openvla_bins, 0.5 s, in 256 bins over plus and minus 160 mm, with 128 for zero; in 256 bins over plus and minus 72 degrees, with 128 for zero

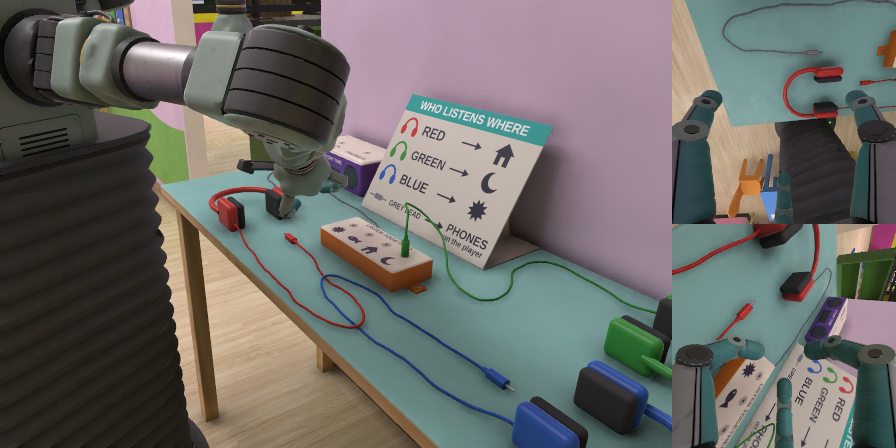R -55 -62 977, 1 26 97, 51 -83 22, 47, tips 0 -31 133, 28 16 133, -27 16 133. L -211 -289 1150, 0 92 40, 84 22 -50, 142, tips 0 82 147, 71 -41 147, -71 -41 147. Camera 1196, 0 -92 -40

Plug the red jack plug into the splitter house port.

116 144 148 81 145 157 86 128 128 128 128 128 128 128 128 128 128 128 128 128 128 128 255 128 128 128 128 128 128 128 128 128
